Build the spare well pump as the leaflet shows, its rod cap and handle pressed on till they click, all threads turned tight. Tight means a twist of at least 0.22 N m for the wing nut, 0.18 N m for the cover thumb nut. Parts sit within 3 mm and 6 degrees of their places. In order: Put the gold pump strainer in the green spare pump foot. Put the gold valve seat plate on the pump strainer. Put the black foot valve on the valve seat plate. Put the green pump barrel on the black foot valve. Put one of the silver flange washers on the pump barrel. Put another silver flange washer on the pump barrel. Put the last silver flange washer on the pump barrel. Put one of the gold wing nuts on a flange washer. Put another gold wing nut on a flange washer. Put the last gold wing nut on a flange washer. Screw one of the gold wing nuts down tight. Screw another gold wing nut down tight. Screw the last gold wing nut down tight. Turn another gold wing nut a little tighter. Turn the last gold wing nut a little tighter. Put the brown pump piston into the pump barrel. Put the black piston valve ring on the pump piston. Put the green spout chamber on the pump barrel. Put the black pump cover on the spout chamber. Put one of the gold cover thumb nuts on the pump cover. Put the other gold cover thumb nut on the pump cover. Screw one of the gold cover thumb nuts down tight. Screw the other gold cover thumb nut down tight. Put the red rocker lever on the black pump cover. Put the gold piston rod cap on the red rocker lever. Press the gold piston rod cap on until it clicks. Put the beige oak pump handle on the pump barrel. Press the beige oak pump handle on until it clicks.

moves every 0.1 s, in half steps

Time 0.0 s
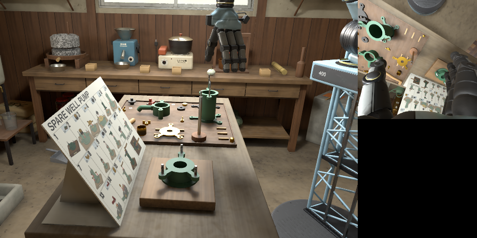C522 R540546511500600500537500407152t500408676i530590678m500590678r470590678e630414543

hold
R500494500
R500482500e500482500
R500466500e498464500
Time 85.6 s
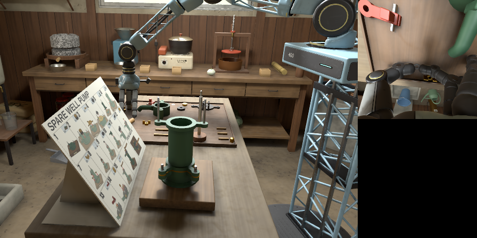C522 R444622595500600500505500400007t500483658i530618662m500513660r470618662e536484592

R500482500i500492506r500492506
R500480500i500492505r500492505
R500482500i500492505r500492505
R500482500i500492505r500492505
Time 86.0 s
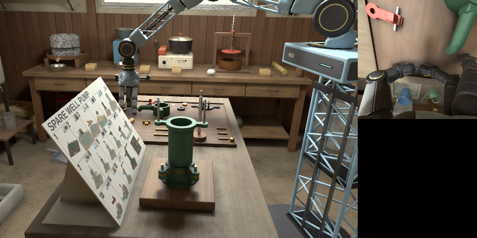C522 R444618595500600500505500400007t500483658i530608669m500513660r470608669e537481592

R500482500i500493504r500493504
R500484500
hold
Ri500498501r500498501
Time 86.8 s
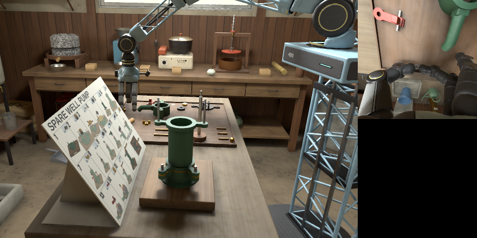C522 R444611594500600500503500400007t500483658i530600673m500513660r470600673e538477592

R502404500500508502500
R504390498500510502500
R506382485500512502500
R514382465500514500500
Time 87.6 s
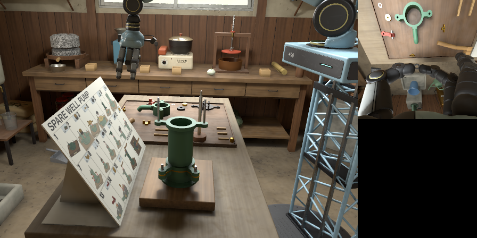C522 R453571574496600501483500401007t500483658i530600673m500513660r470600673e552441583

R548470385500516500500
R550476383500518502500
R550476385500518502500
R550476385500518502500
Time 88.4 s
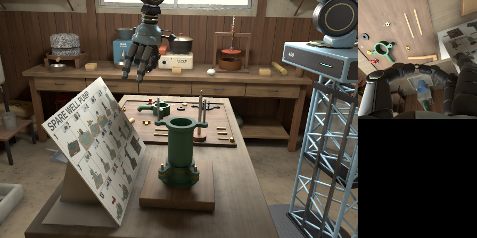C522 R474560523492600504456500410007t500483658i530600673m500513660r470600673e561417550

R548478383502520502500
R548476385502518502500
R548476385502518502500
R550478385502520502500
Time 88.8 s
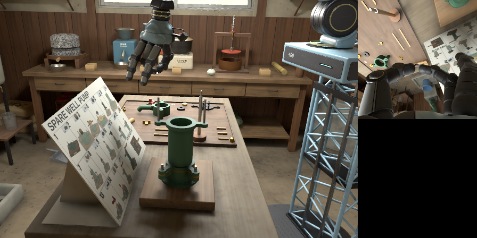C522 R484555498490599507443500418007t500483658i530600673m500513660r470600673e567411534

R550478385502520502500
R548476385502520502500
R550476385502520500500
R550478383502518500500
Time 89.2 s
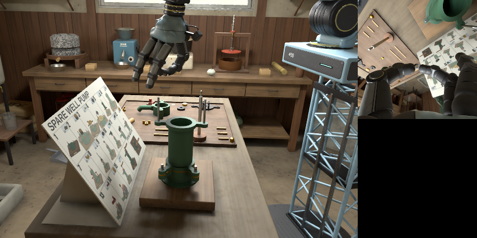C522 R495550472490599510431501428007t500483658i530600673m500513660r470600673e573408518

R548478385502518502500e519498442
R548478385502520502500e517500442
R548478385502518502500e515504439
R548478385502518502500e515508437
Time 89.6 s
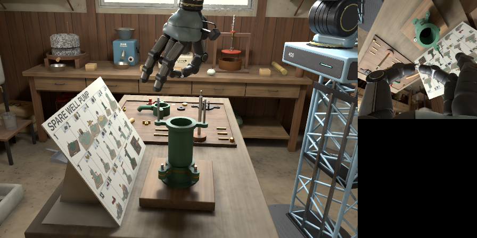C522 R505545447490599513421500438007t500483658i530600673m500513660r470600673e577408505

R550484385502518502500e512514435
R550496385502516500500e506522432
R545526392502516500500e494534427
R537560408502516502500e485546424
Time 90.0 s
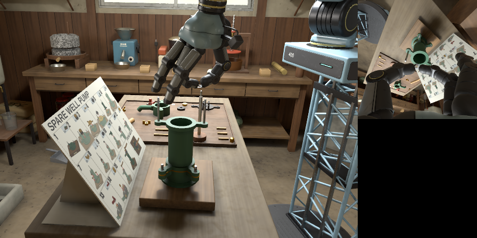C522 R515548423491598517414500450007t500483658i530600673m500513660r470600673e578413489

R525594438502516502500e476556429
R514614467502514502500e469560436
R505624491502514502500e466562444
R500626502502512502500
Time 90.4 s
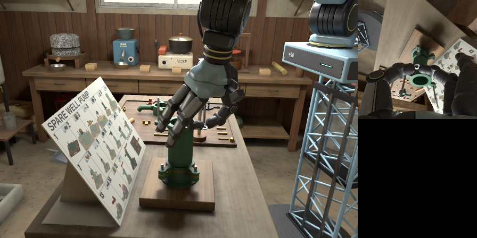C522 R518573416492598521408501460007t500483658i530600673m500513660r470600673e571426474

R495622509500510502500
R488612517500510502500
R485588522
R485562522
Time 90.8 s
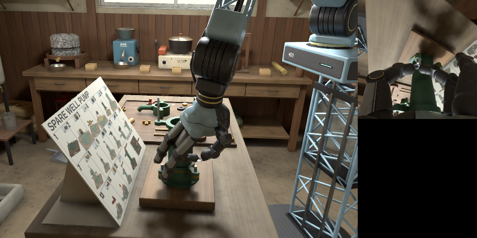C522 R515595419492597522406500465007t500483658i530600673m500513660r470600673e565439466

R490532517
R495514509
hold
R500500502
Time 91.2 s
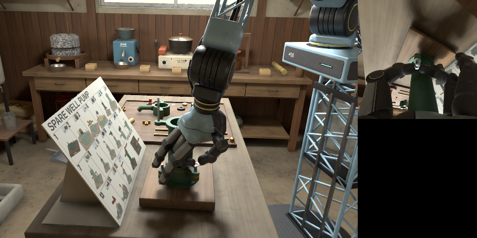C522 R514598421492597521406500465007t500483658i530600673m500513660r470600673e563442466

R500500502500502500500
hold
R500500500500500500500
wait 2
R500502500
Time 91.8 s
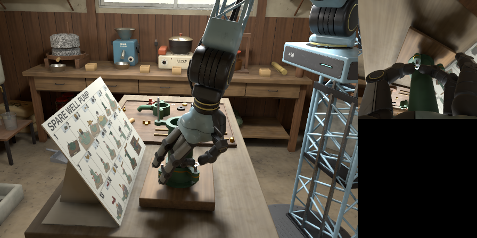C522 R514598421492597521406500465007t500483658i530600673m500513660r470600673e563442466

R500504500
R498506502
R498506502
R500506504
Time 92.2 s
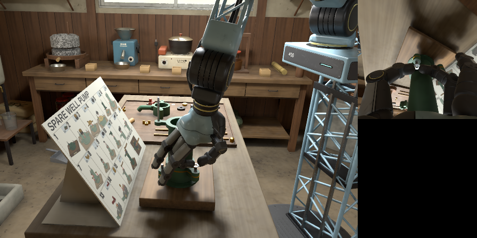C522 R514599421492597521406500465007t500483658i530600673m500513660r470600673e562443465

R500506504
R500506502
R500506500
R500508500
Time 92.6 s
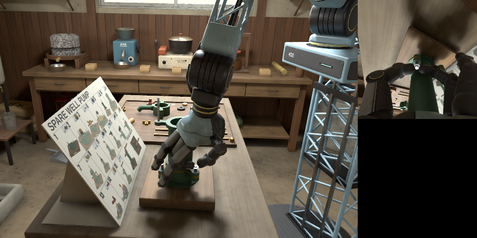C522 R514601422492597521406500465007t500483658i530600673m500513660r470600673e562444465

R500508500
R500508500
R500506500
R500504500
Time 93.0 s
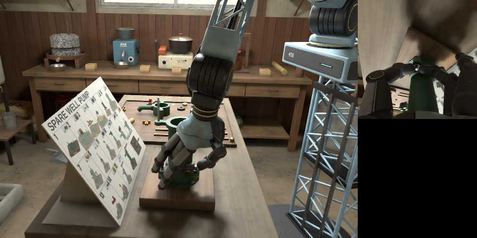C522 R514603422492597521406500465007t500483658i530600673m500513660r470600673e562445464

hold
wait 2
Rt500502499m500498499
Rt500501500m500499500
Rt500499500m500501500
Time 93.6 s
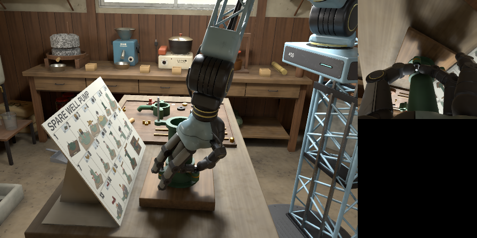C522 R514603422492597521406500465008t500482658i530600673m500513660r470600673e562445464

hold
Rt500498500m500502500
Rt500497500i500506497m500504500r500506497
Rt500495500i500514492m500506500r500514492
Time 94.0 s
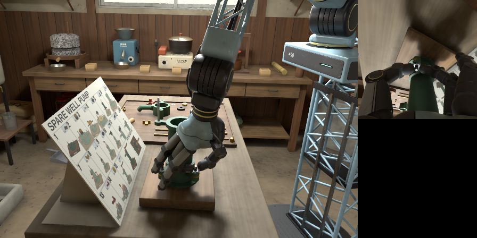C522 R514603421492597521406500465011t500481658i530602673m500515660r470602673e562445464

Rt500496500i500516490r500516490
Rt500498500i500515489r500515489
Ri500511492r500511491
Ri500507494
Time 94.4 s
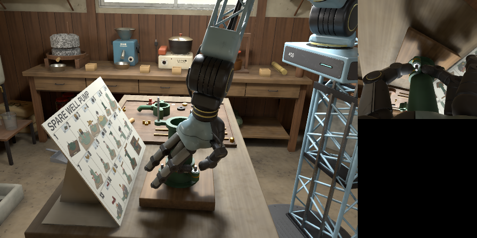C522 R514603422492597521406500465019t500478658i530619662m500520660r470619662e562445464

Ri500504497r500504497
Ri500502498r500502498
hold
hold
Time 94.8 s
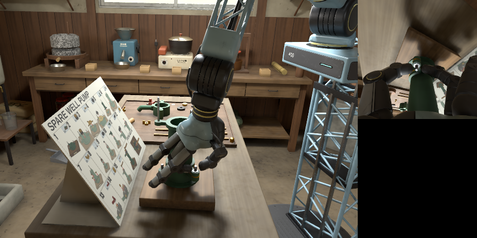C522 R514603422492597521406500465020t500477658i530622659m500520660r470624657e562445464

R504462496t500497500i500504496m500504500
R509422491t500493500i500505496m500507500e519452526
R516386484t500490500m500510500r500501500
R524372481500502500500t500489500i500503497m500511500
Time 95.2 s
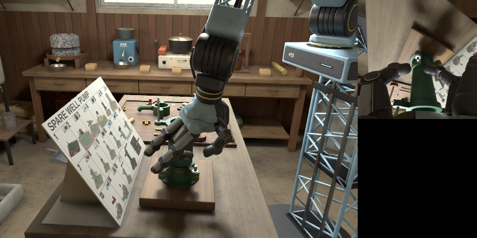C522 R516588420492597521406500465032t500472658i530624658m500526660r470625657e566436469

R547368477500508500500t500488505m500511505
R569376482498512498500t500488510m500511510
R582390505498514498500t500488514m500511514
R582406538498516500500t500488513m500510512
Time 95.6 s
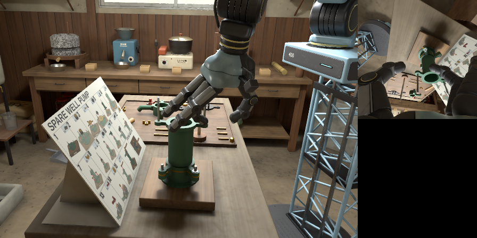C522 R529562417493598520404499472061t500457667i530625657m500542670r470625657e580418476

R563422580498516500500t500489509m500510508
R537434615498518498500t500489504m500510503
R506452638498520498500t500490501m500510501e539440595
R485466645498520498500t500490499m500511500
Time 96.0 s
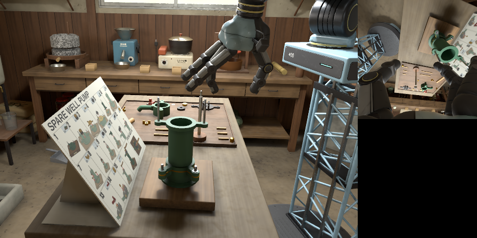C522 R538547439495598518401497485089t500442677i530625656m500555678r470625657e593402494

R471478648498522500500t500490499m500511500
R461486645498522500500t500489499m500511500
R457490644496522500500t500488500m500511500
R455492644498522500500t500488500m500511500
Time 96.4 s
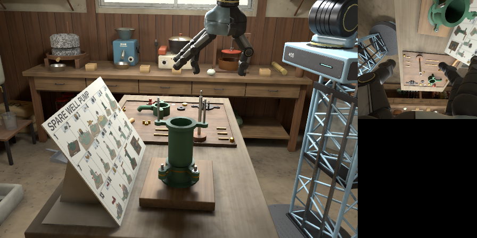C522 R531544470497599515400497501115t500430676i530625656m500568678r470625657e599395510

R457490644498522502500t500488500m500511500
R457490644498522504500t500490500m500511500
R457490642498524504500t500491501m500511500
R457490642498524502500t500489501m500511500
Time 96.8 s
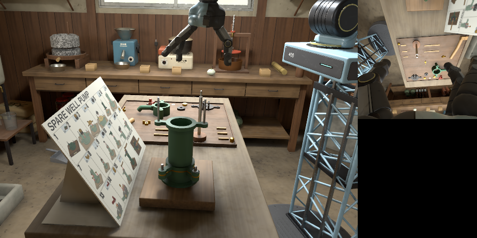C522 R522542502498599513402496519143t500417676i530625656m500583678r470625657e601393521

R455490642498524502500t500493501
R455490642498524504500t500494499
R457492642500524504500
R457492642500522504500
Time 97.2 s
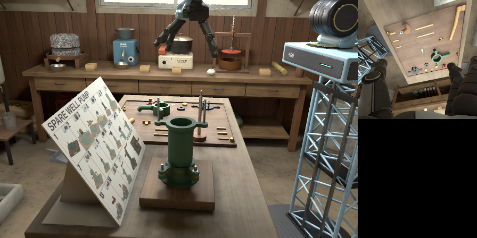C522 R513539533499599511407495537152t500409676i530625656m500591678r470625657e598393530

R457490642500522504500
R457490642500522504500
R457492642497522506500
R457492642499522506500e468518553
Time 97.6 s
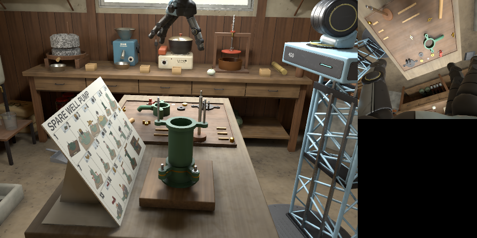C522 R503537564498600509415493552152t500408676i530625656m500590678r470625657e592396539

R458492640500522504500
R458490640500522504500
R458490640500520504500
R457492642499518506500
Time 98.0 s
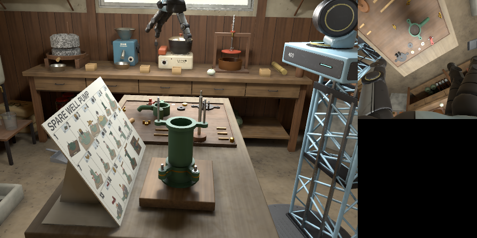C522 R494535595497600508424492565152t500408676i530625656m500590678r470625657e584401551

R460506640499518506500
R460524634502518504500
R465562613502516504500
R472600585502514504500
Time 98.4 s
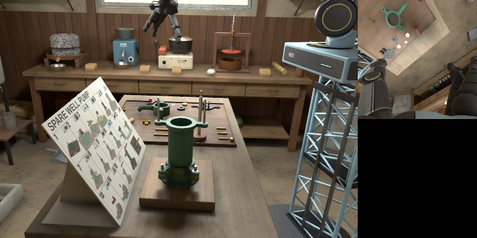C522 R486541624495600507434491575152t500408676i530625656m500590678r470625657e572412565

R486630549502512504500
R494644517502510504500
R498648500
R501650494
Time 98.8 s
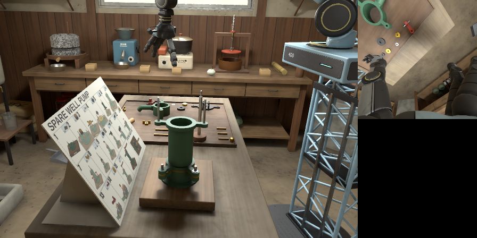C522 R484571631495600508440490579152t500408676i530625656m500590678r470625657e559427574

R503650494
R503644494
R501618494
R501590494
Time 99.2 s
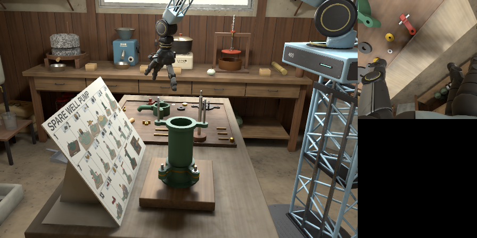C522 R484601631494600508440490579152t500408676i530625656m500590678r470625657e548444580

R501554494
R501524494
R500506496
hold
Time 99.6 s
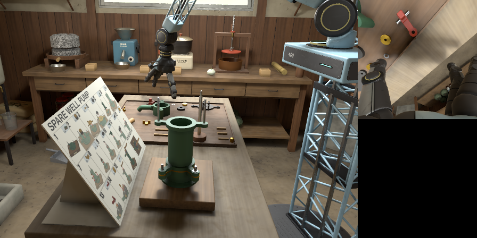C522 R484608631494599508440490579152t500408676i530625656m500590678r470625657e545449582

hold
hold
R496520496
R493538493
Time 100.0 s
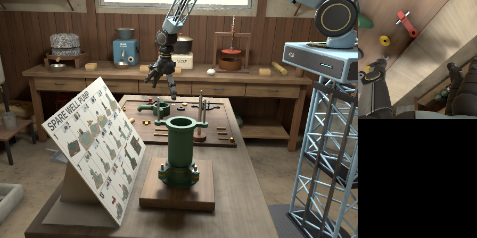C522 R484611630494599508439490579152t500408676i530625656m500590678r470625657e545450582

R494538495
R498524498
R502514498
R500508498
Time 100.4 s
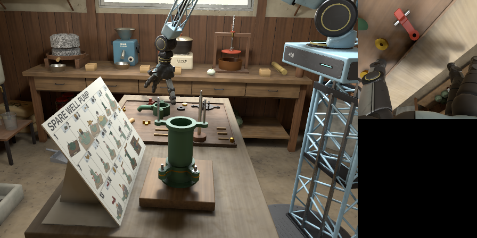C522 R483616630494599508439490579152t500407676i530625656m500590678r470625657e542455582

R499504492
R498504482
R497502475
R497502475
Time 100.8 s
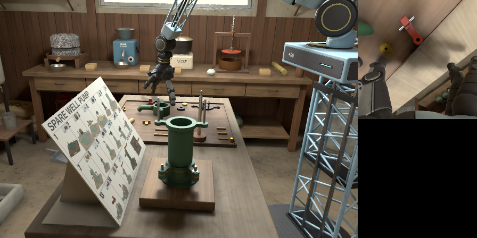C522 R482616626494600508439490579152t500407676i530625656m500590678r470625657e542455581

R499502478
R497502475
R497502475
R497502475
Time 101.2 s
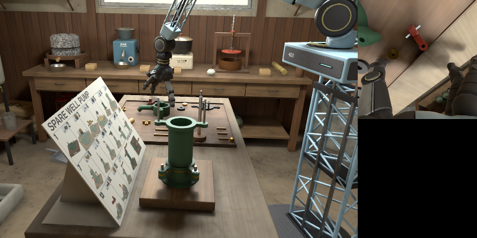C522 R482616621494600508439490579152t500407676i530625656m500590678r470625657e541454578

R499502478
R499502478
R500502486
Rt500501501
